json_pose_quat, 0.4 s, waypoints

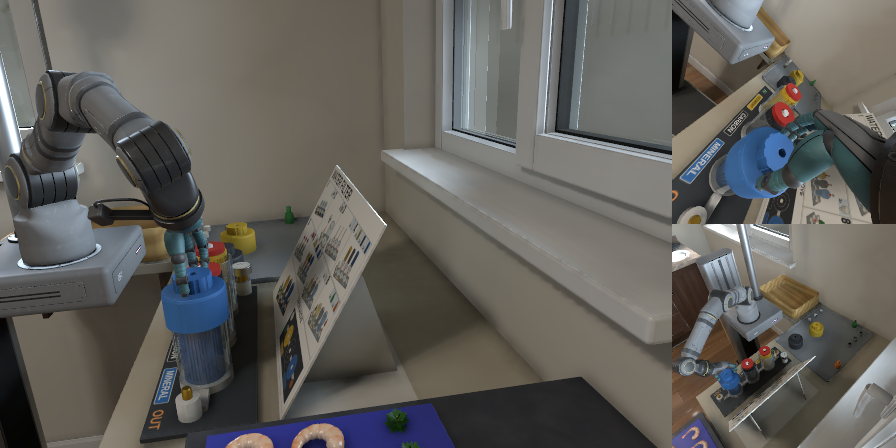R 362 -328 180, 0 0 -100, 11 99 0, 63, tips 13 2 105, 18 77 106, 3 77 106. Base. Camera 484 -1009 449, 12 95 -29, 99 -14 -5
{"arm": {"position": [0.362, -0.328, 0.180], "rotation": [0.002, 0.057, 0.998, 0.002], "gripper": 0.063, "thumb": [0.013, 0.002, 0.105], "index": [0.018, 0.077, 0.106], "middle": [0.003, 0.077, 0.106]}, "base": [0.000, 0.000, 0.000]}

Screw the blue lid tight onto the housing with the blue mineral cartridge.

{"arm": {"rotation": [0.002, 0.058, 0.998, 0.002], "gripper": 0.032, "thumb": [0.014, 0.030, 0.102], "index": [0.017, 0.056, 0.104], "middle": [0.003, 0.061, 0.104]}}
